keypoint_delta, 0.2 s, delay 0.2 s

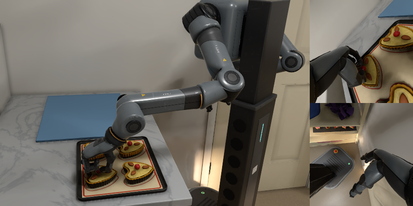R 365 650 1562, 37 84 -39, -75 52 41, 96, tips 17 -13 122, 29 106 123, 6 107 125, -18 107 121. L -157 577 822, 0 100 0, 100 0 0, 3, tips 18 -31 108, 25 -57 109, 6 -44 69, -13 -41 61. Base. Camera 1432, 1 38 92, 100 -4 0

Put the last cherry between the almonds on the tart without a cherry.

R500500500 L500501500505499500495499500t500504500i500496500m500500500r500500500 B500500500
